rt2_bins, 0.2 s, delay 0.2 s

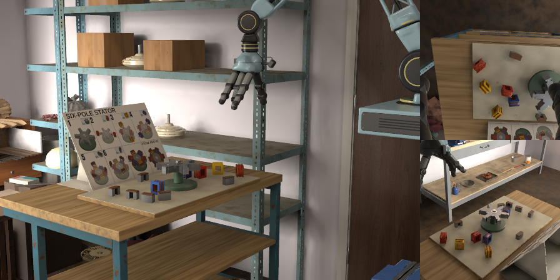R 614 174 1153, 0 0 -100, 0 100 0, 152, tips 0 -93 176, 30 123 159, 0 90 178, -30 123 159. Camera -572 1931 1385, 60 -78 -17, -79 -61 0

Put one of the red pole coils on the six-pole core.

0 136 131 128 131 128 92 32 128 134 128 128 128 128 128 122 127 128 128 128
